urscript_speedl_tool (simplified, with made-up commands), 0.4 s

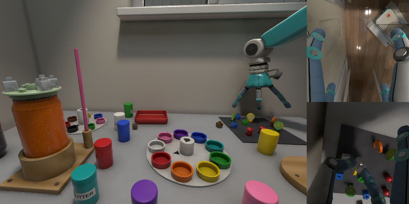R 408 164 514, 14 98 -10, -57 0 -82, 12, tips 0 -13 122, 82 0 119, 0 12 122, -82 0 119. L -406 -107 -40, 0 100 0, 74 0 67, 126, tips 0 73 123, 73 0 123, 0 -73 123, -73 0 123. Base. Head -42 16. Camera 234, 0 28 96, 100 0 0

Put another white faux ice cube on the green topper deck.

right: speedl(in_tool([-0.083, 0.180, -0.118, 0.02, 0.00, -0.06]), a=5)
right: rq_move(255)
right: set_thumb([0.000, 0.000, 0.000])
right: set_index([0.006, 0.000, -0.004])
right: set_middle([0.000, 0.000, 0.000])
right: set_ring([0.012, 0.000, 0.006])
left: speedl(in_tool([0.000, 0.000, 0.000, 0.00, 0.00, 0.00]), a=5)
left: rq_move(0)
left: set_thumb([0.000, 0.000, 0.000])
left: set_index([0.000, 0.000, 0.000])
left: set_middle([0.000, 0.000, 0.000])
left: set_ring([0.000, 0.000, 0.000])
set_base([0.000, 0.000, 0.000])
set_head([0.00, 0.00])
